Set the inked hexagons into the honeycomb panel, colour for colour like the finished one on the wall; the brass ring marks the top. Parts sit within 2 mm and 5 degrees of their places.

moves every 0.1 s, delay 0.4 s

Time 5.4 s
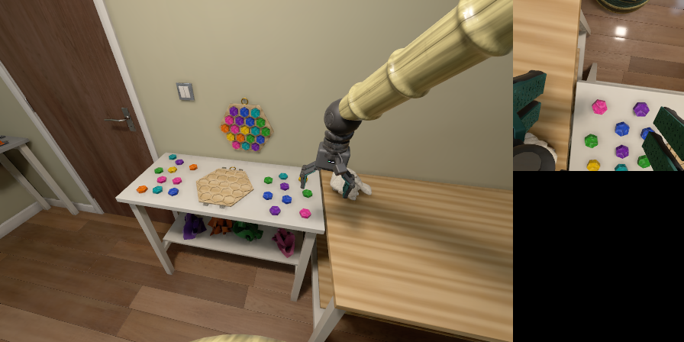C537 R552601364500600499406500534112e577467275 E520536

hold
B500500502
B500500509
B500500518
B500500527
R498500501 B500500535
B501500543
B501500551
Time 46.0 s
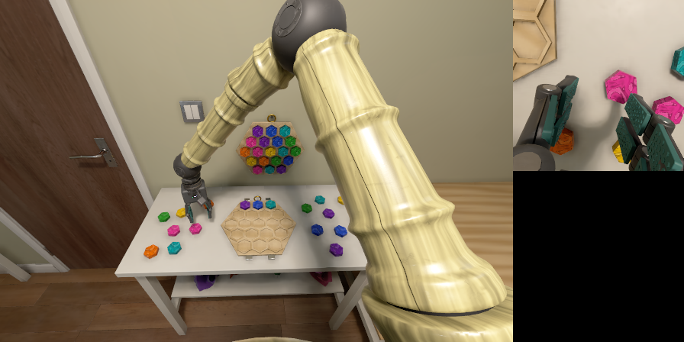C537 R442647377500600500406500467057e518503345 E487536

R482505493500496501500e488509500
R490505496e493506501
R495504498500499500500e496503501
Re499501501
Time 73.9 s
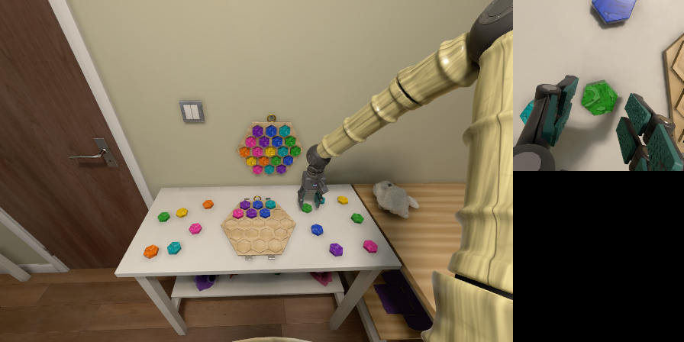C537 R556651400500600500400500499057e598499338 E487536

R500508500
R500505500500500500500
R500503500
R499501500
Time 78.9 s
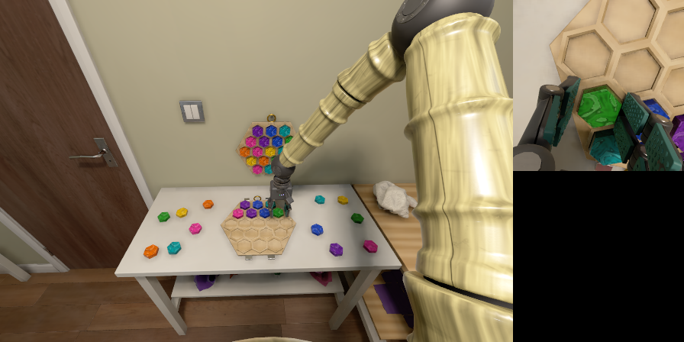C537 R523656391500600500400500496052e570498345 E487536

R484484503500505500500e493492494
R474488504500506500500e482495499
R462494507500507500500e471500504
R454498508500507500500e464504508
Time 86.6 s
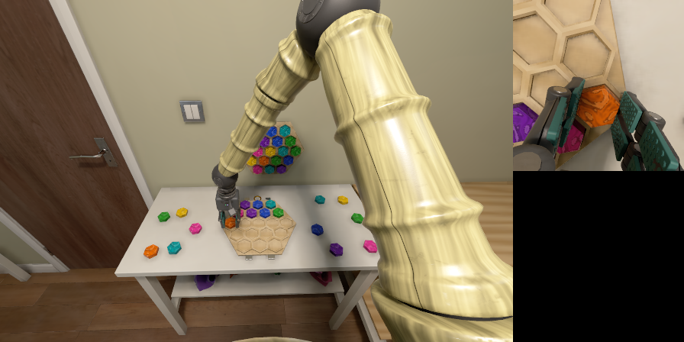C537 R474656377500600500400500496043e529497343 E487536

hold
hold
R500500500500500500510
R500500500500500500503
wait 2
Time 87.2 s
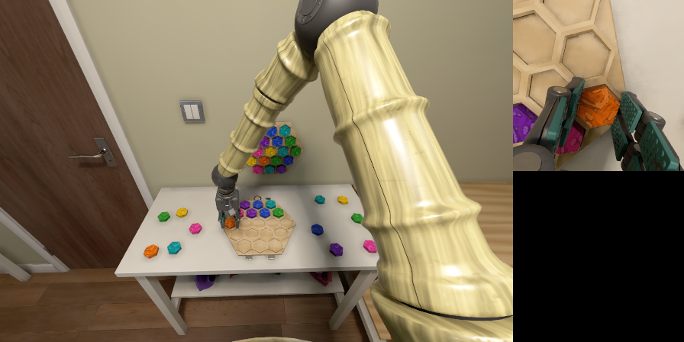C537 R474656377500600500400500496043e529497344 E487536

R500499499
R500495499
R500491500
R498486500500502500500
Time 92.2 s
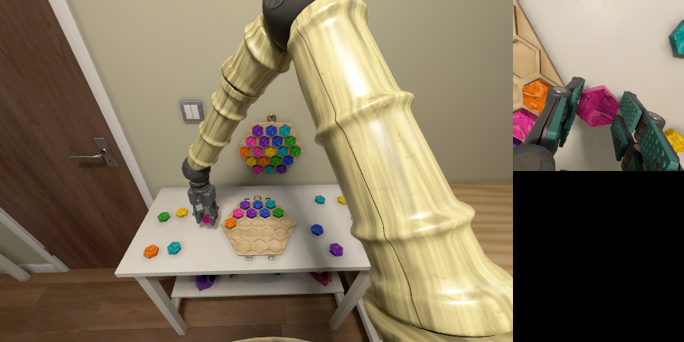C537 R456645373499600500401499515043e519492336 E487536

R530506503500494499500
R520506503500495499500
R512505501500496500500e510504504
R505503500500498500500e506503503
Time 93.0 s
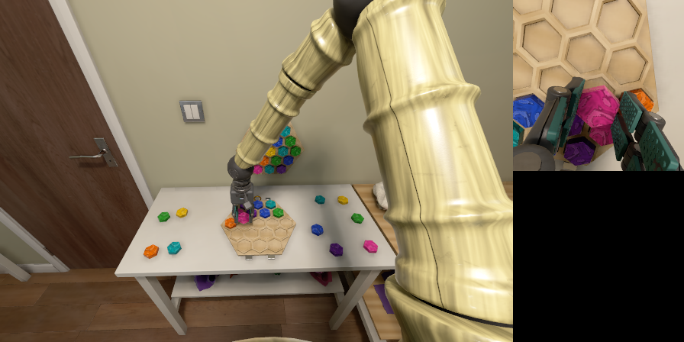C537 R488648377500600500400500497043e542490340 E487536

R500504500
R500510500
R499513500
R499512500
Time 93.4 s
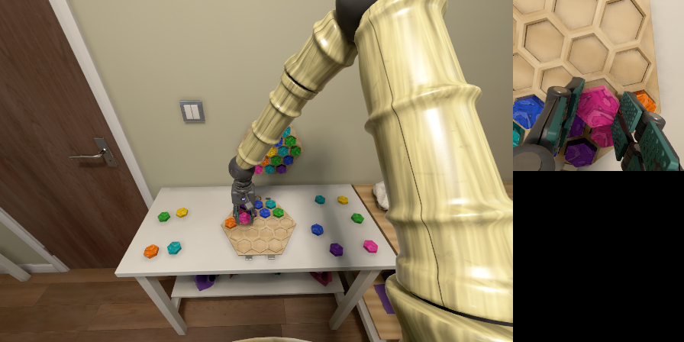C537 R488649377500600500400500497043e543491340 E487536

R500509499
R500507499
R500506499
R500504500
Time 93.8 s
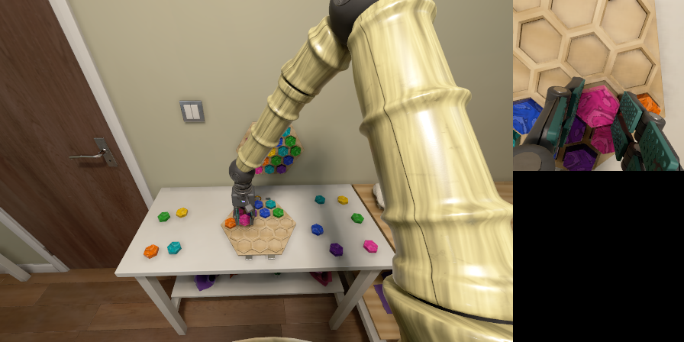C537 R488652377500600500400500497043e541493342 E487536

R500502500
hold
hold
R500501500500499500510
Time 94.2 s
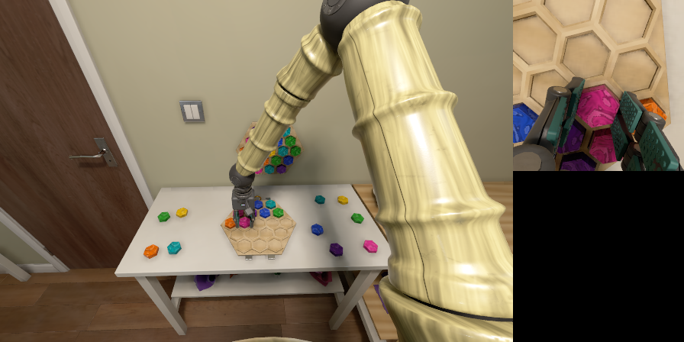C537 R488656377500600500400500497043e538494343 E487536

hold
R500500500
R499499500
R499495500
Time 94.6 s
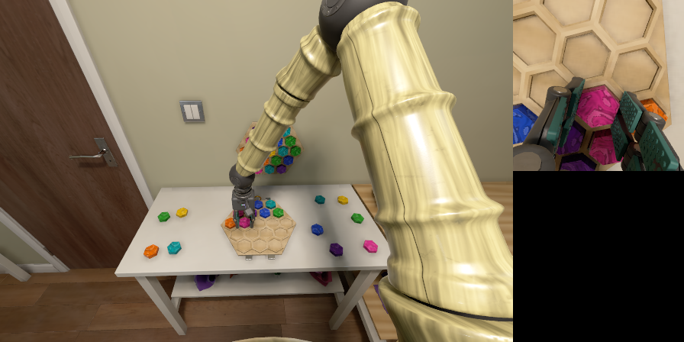C536 R488656377500600500400500497043e538495343 E487536

R499489500500501500493
R497484500e508492494
R493482501500500500505e507492494
R484484503e500496496
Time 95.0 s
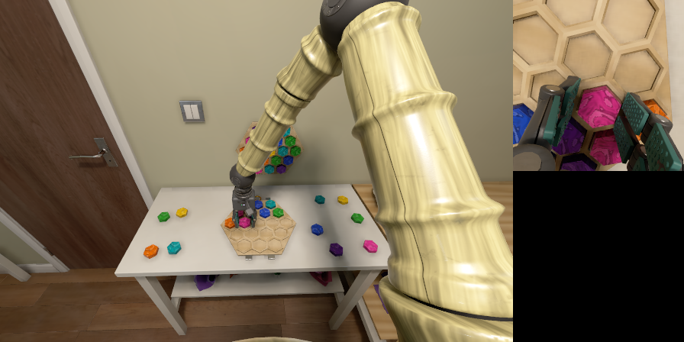C537 R488656377500600500400500496053e539495343 E487536

R474488506e491500499
R462494509e480507503
R453498510e473512506
R448500511e469515507
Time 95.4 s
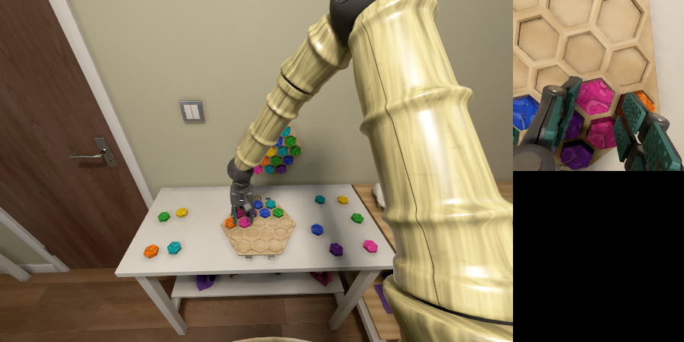C536 R486649378500600500400500496056e541492341 E487536

R448500511e468516506
R449500511e469517506
R449500511e470518505
R449501511e469519505
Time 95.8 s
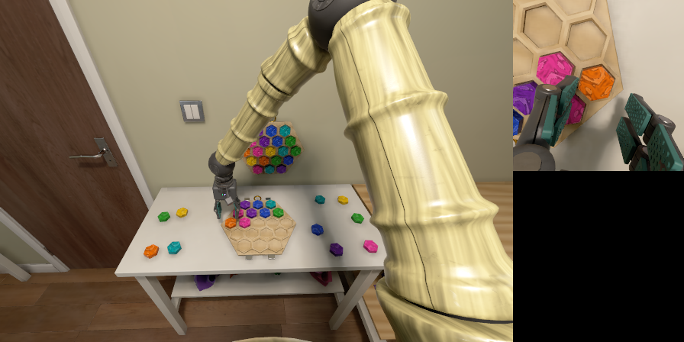C537 R469647381500600500400500496057e534494342 E487536

R449502511e468521504
R451503511e469521503
R454504510e471523503
R462505508e476520502
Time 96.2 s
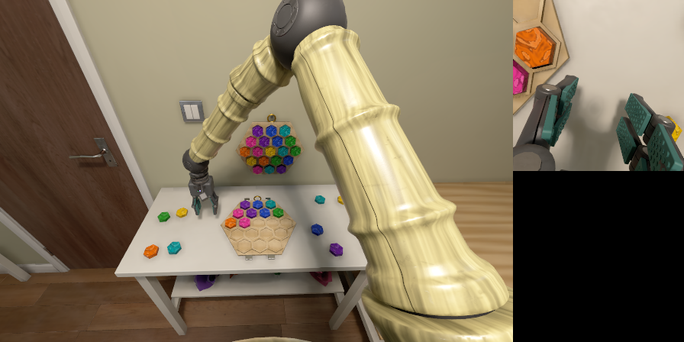C537 R446647386501600499400500496057e520501344 E487536

R471506506e481517502
R481506504e487512501
R489505502e492508501
R496503501e497504501
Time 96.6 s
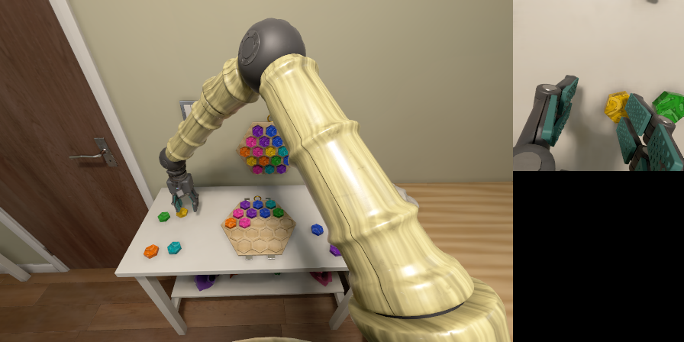C537 R426648391501600499400501496057e506511346 E487536

Re499501500
hold
hold
R500505500
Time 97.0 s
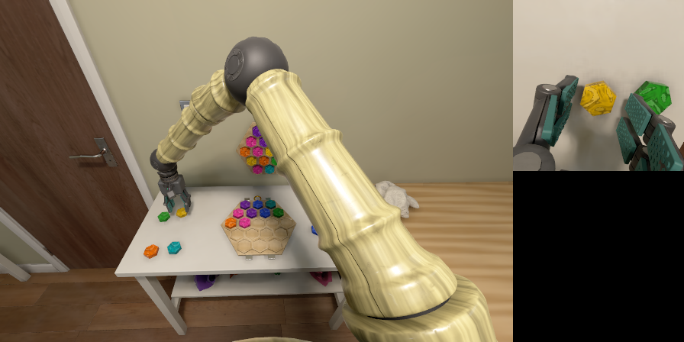C537 R419651392500600499400500496057e500517347 E487536

R500510501
R500512501
R500511500
R500509499
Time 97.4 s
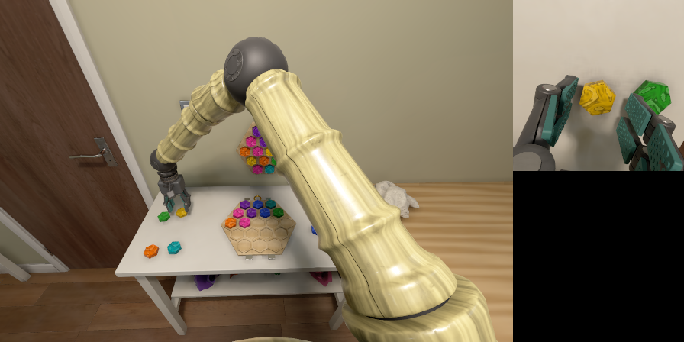C537 R419651392500600500400500496057e500517347 E487536

R500507500
R500505500
R500503500
hold
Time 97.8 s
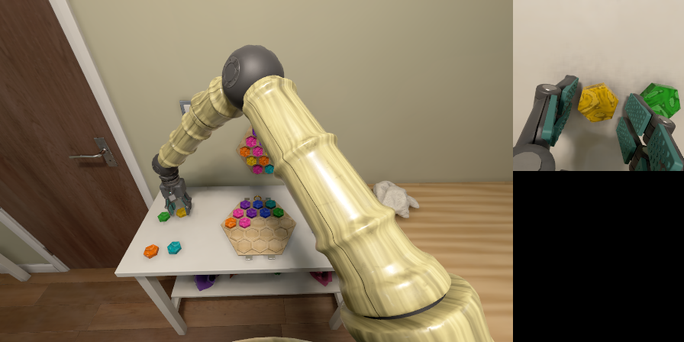C537 R419656392500600500400500496057e498520348 E487536

R500500500501500500480
hold
hold
hold
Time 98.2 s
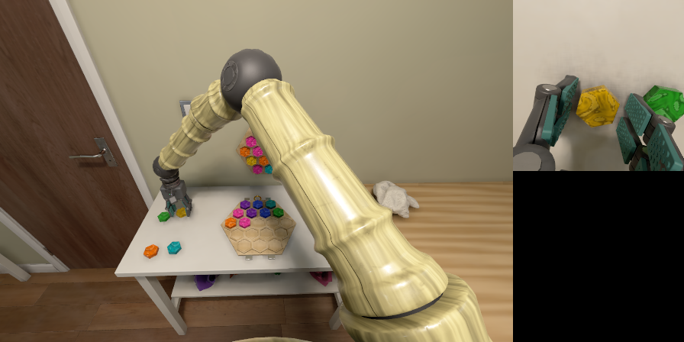C537 R418658393500600500400500496057e498521348 E487536

hold
R500499500500500500492
hold
hold
hold
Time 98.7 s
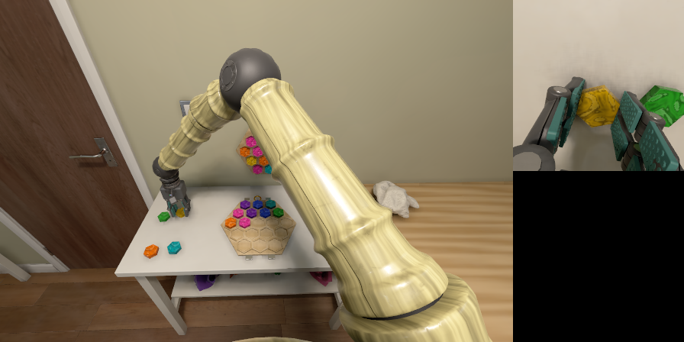C537 R418658393500600501400500496043e497521348 E487536

R500495500
R500490500
R502484499e508491499
R506481498
R516480497
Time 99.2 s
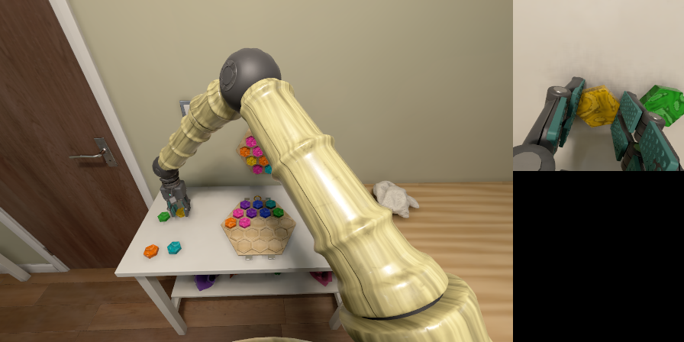C537 R418658393500600500400500496043e497521348 E487536

R527482494
R540484493
R549487491e536473497
R552492490e538477499
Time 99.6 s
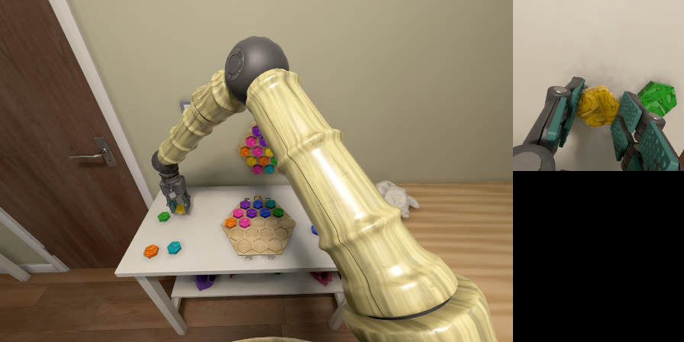C537 R420651392500600501400500496043e500517347 E487536

R554497491
R553500491
R552500490
R553499490
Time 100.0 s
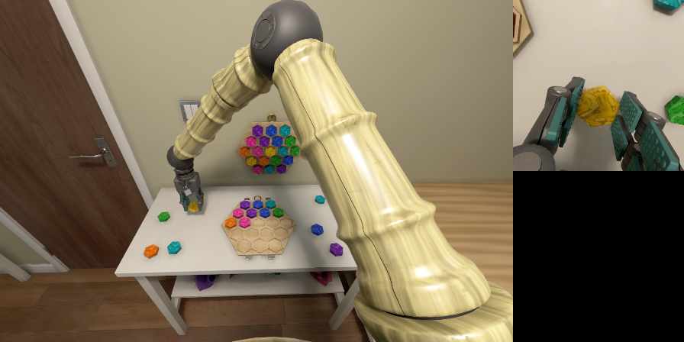C537 R438645389499600501400499496043e512506345 E487536

R554500490e535486496
R553501491e536489497
R552502491
R551502491
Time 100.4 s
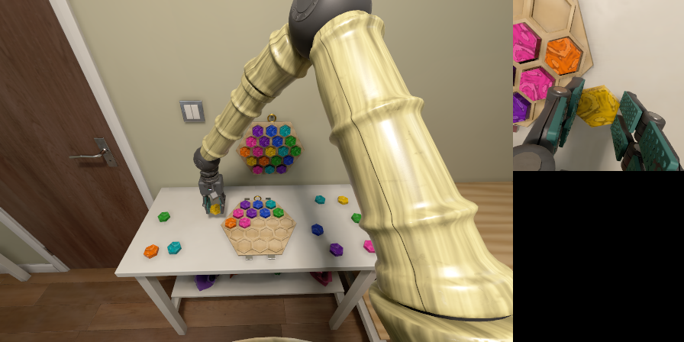C537 R461645385499600501400499496043e527497343 E487536

R547503491
R539505492
R529506495e518499499
R519506497e512501501
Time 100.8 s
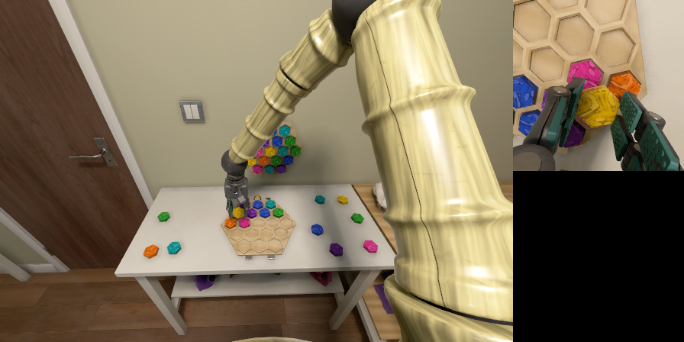C537 R484645381499600501400499496043e542491341 E487536

R511505498
R505503498
hold
hold
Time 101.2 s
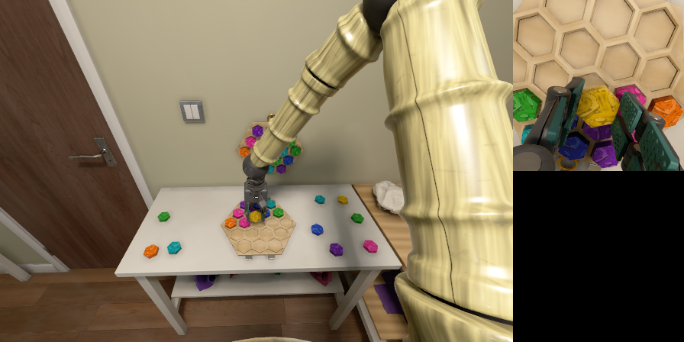C537 R500647378500600501400500496043e552489339 E487536

hold
R500504500
R500509500
R500512501
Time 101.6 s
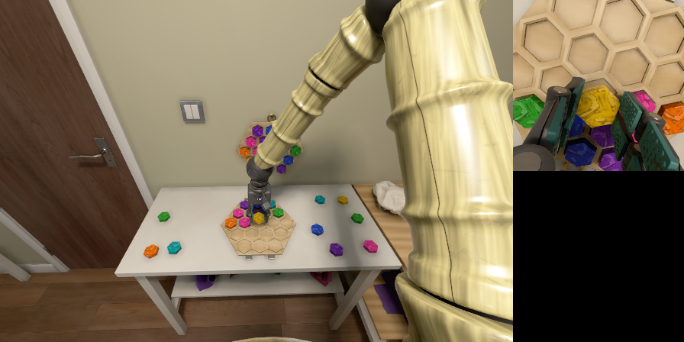C537 R502649377500600501400500496043e553489339 E487536

R499512501
R500510500
R500508500
R500505500
R500504500
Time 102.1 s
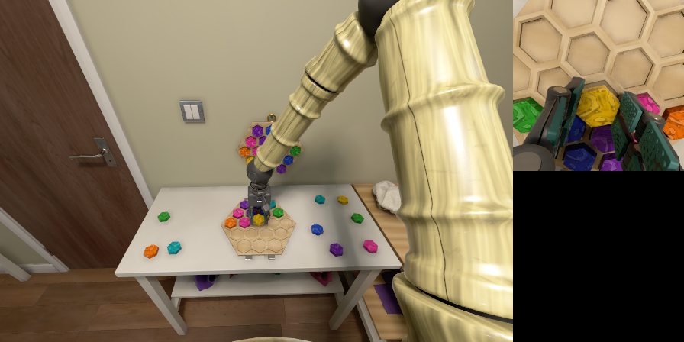C537 R502652378500600500400500496043e551491341 E487536

hold
hold
R500501500499500500510
hold
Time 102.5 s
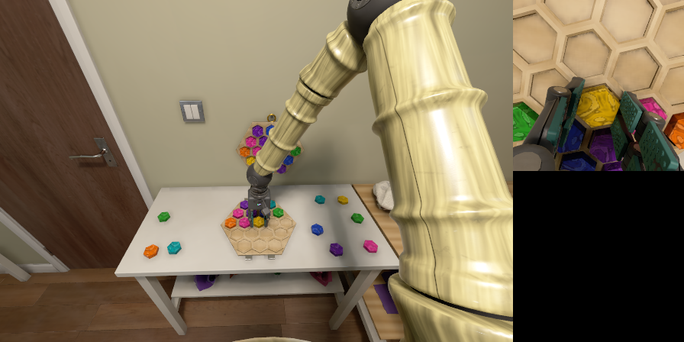C537 R502656378500600500400500496043e549493343 E487536

R500500500
R499498499
R499494499
R499490500500500500493
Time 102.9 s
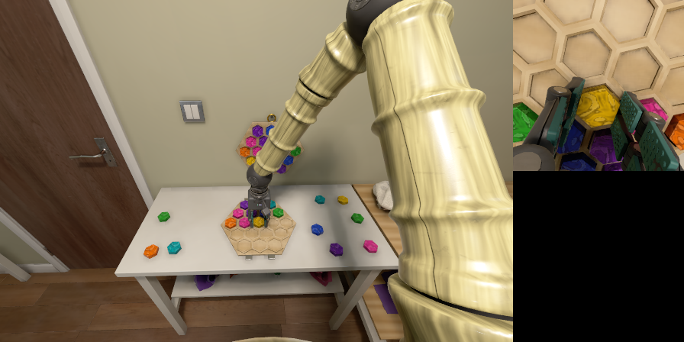C536 R502656378500600500400500496045e549493343 E487536

R501485501500502500500
R505482502500504500507
R513483506500505500500e519492492
R523487511500506500500e525495495
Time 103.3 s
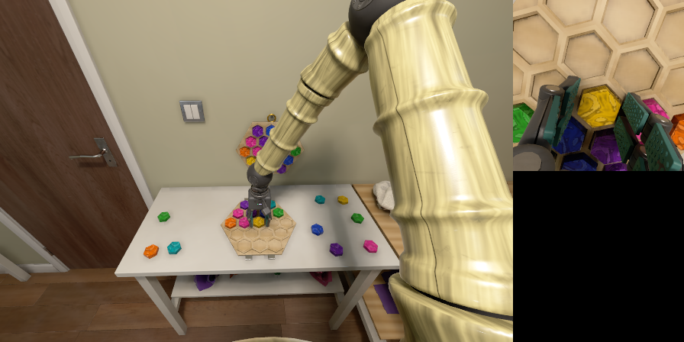C537 R502655378500600500400500496053e550493343 E487536

R535494517500506500500e530500498
R543498521500506500500e534503500
R545500522500507500500e535506501
R545500522500507500500e534506500
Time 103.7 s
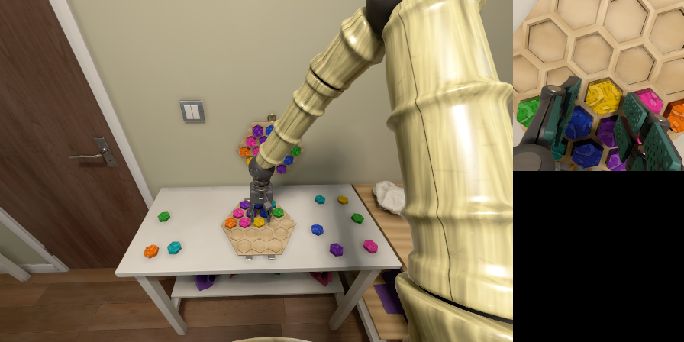C536 R505648379500600500400500501057e555489339 E487536

R545500521500506499500e532507499
R545499522500506499500e531507498
R545499522501506499500e530507498
R545500522501506499500e529508498
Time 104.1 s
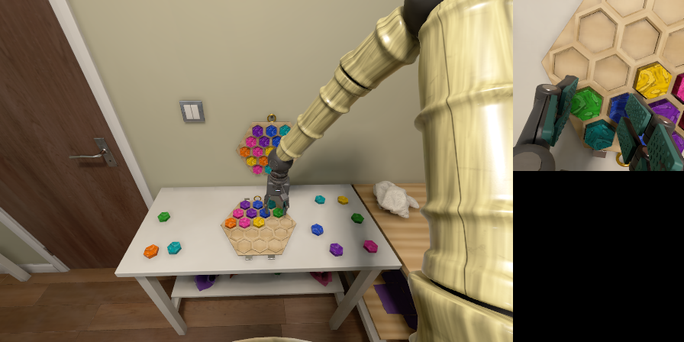C537 R522647387500600500401500511057e569490339 E487536

R545501521500506500500
R545502521500506500500
R544503521500506499500
R539504519500506499500
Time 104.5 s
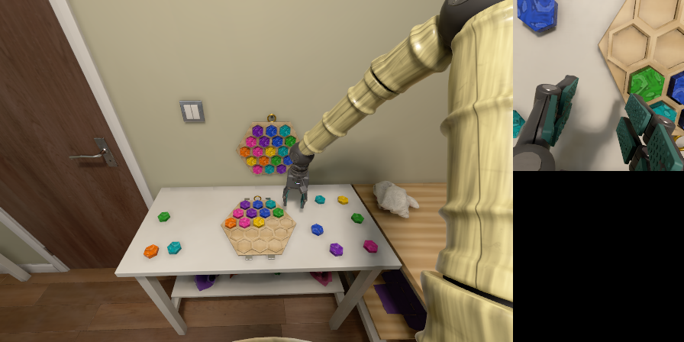C537 R542647397500600500402500520057e584494338 E487536

R533504516501507499500e517511501
R525505512501506499500e513510501
R517506508500505500500e506507502
R509505505500504500500e501504503
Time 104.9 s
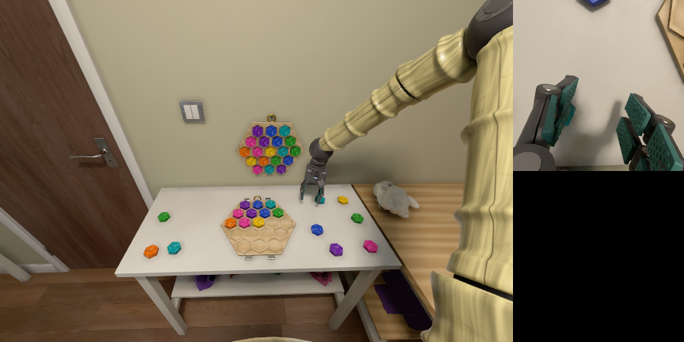C537 R561648407499600499404500529057e596499338 E487536

R503502502
hold
hold
hold
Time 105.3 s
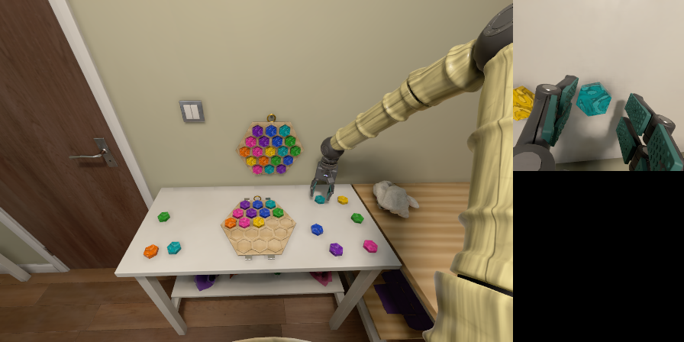C537 R572650412500600499407500537057e602503338 E487536

R500500500
hold
R499502500
R499507500
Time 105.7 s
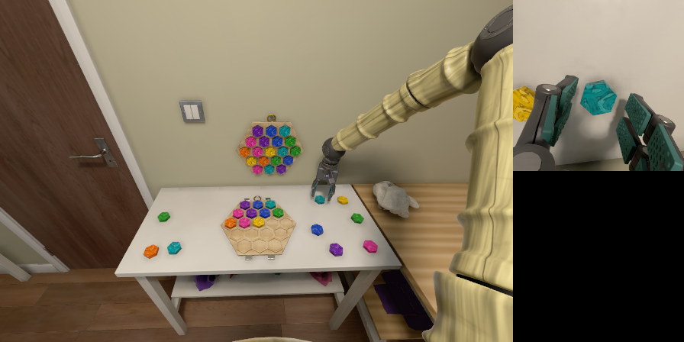C537 R574651413500600500408500539057e603503339 E487536

R499511500
R499512500
R499510500
R499508500
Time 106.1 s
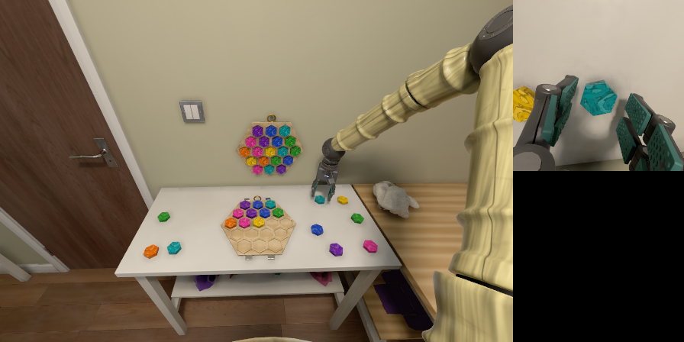C537 R573652413500600500408500539057e603504339 E487536

R499505500
R500503500
hold
hold
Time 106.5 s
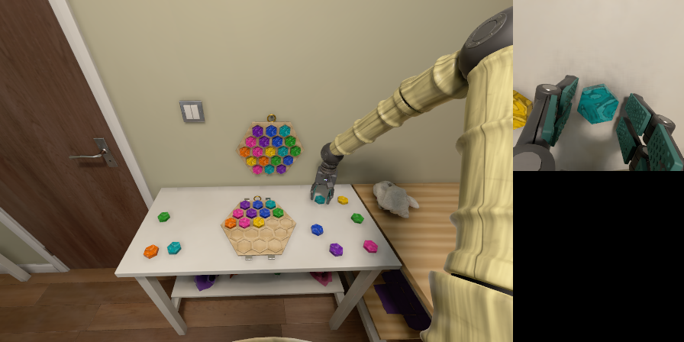C537 R573657413500600500408500539057e601506341 E487536

R499500500500500500480
hold
hold
R500499499
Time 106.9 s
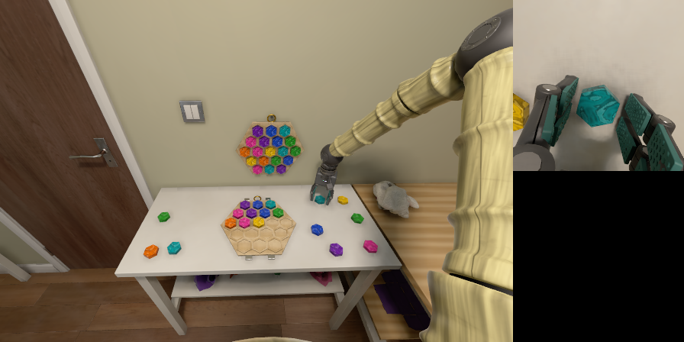C537 R573658413500600500408500539057e601507342 E487536

hold
R500499500500500500492
hold
hold
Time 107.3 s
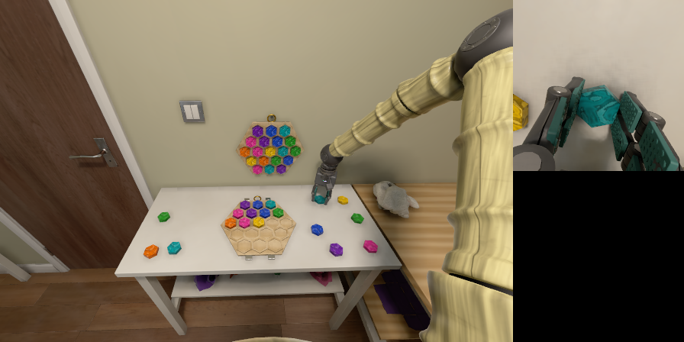C537 R573658413500600500408500539043e601507342 E487536

hold
R499494499
R499489499
R497484498500498499500
R494481497500496500500e504490490
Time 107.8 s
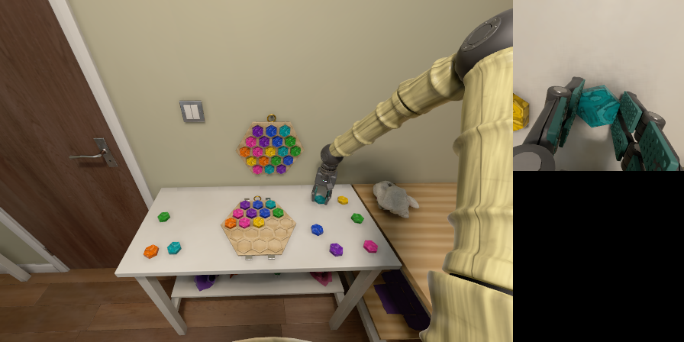C537 R573658413500600500408500539043e601507342 E487536

R487480492500494500500e502488489
R479482486500493500500e496486490
R468484481500493500500e486483492
R460487476500493500500e480482494
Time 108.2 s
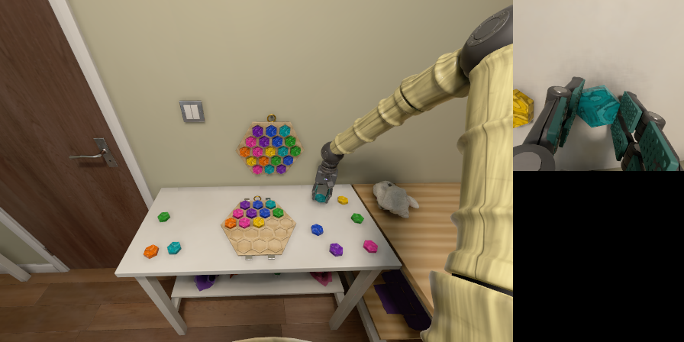C537 R573654413500600500407500538043e601505340 E487536

R457492474500493500500e476484497
R457497474499493500500e475488500
R457500475499493500500e475490501
R457500475500493500500e474490501
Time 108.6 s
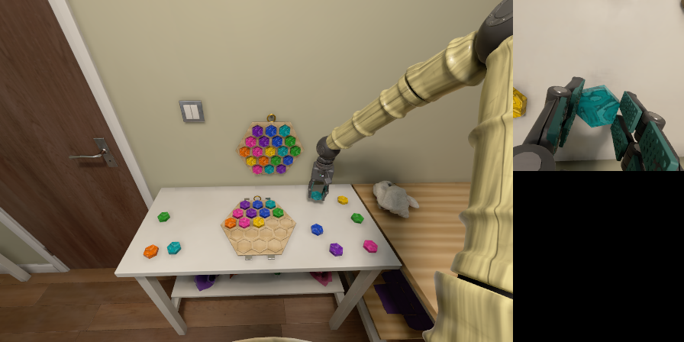C537 R564647407500600500404500529043e599498336 E487536

R457500474500493501500
R457500474500493501500
R459503475500493501500
R462504477499493500500
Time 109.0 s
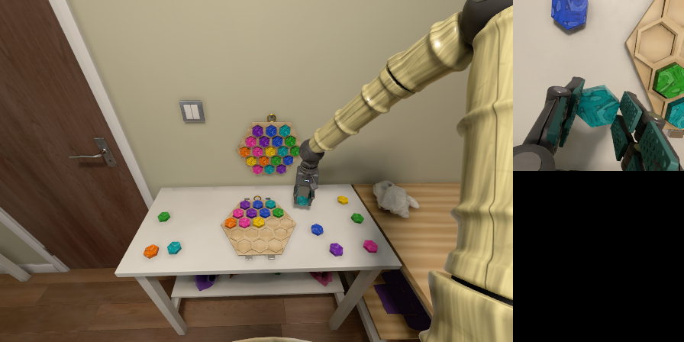C537 R546645396501600500402501519043e587492336 E487536

R468505481499493500500e478500503
R476506485500493501500e485502504
R484506490500494501500e490503504
R491505494500496500500e493502504
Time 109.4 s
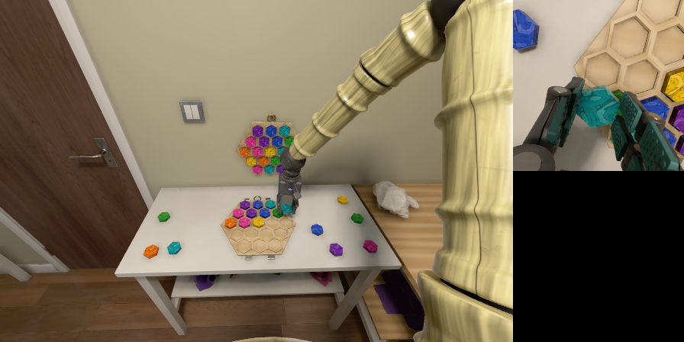C537 R528646385500600501400500508043e573488336 E487536

R496503497e498502502
Re500501500
hold
hold
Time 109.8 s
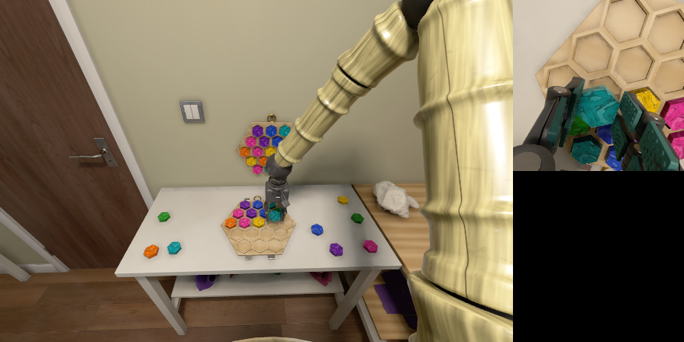C537 R517648379500600500400500498043e564488337 E487536

R499504501
R499510501
R500513501
R500512500
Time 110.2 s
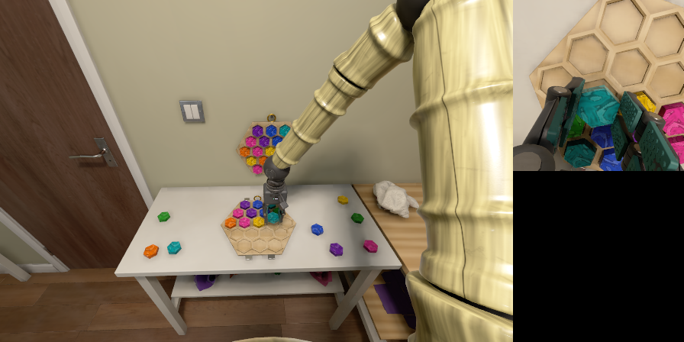C537 R516649378500600500400500497043e564488338 E487536

R500510500
R500507500
R500505500
R500504500
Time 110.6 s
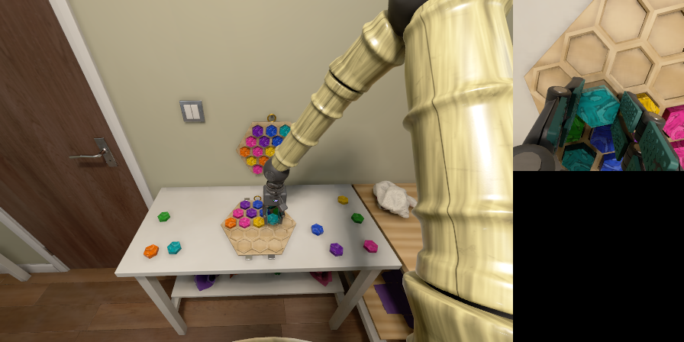C537 R516652378500600500400500497043e562490340 E487536

hold
hold
R500501500500500501510
R500501500500500501503
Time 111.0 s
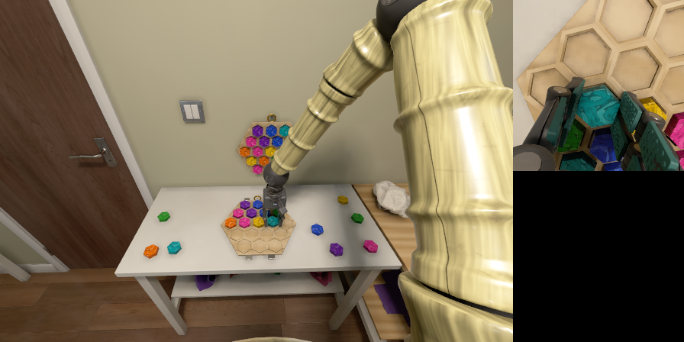C537 R516656378500600500400500497043e559492342 E487536

R500500500
R499498499
R500494499
R501490499
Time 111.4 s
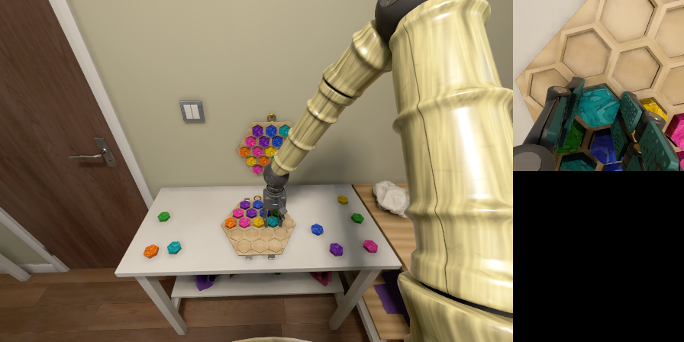C536 R516656378500600500400500497044e560492342 E487536

R502485500500499500500
R505482501500498500511
R515483501500497499500
R526487501500497499500
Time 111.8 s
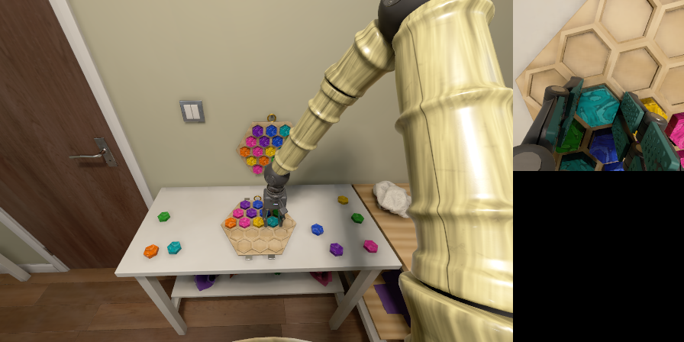C537 R516655378500600500400500497046e561492341 E487536

R537493503500497500500e539499492
R546498504500497500500e547503492
R551501504500497500500e545504491
R551501503500497500500e542504489
